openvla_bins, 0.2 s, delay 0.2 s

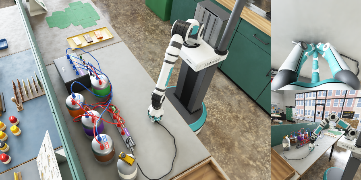R 138 201 1474, 0 64 77, 14 76 -63, 7, tips 0 -11 145, 6 -2 143, 9 8 145, -8 8 146, -12 -2 144. Base. Camera 1285, 0 -63 -78

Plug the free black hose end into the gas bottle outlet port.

128 117 113 128 128 128 6 128 124 131 134 126 134 131 133 134 125 133 134 123 126 133 128 128 128
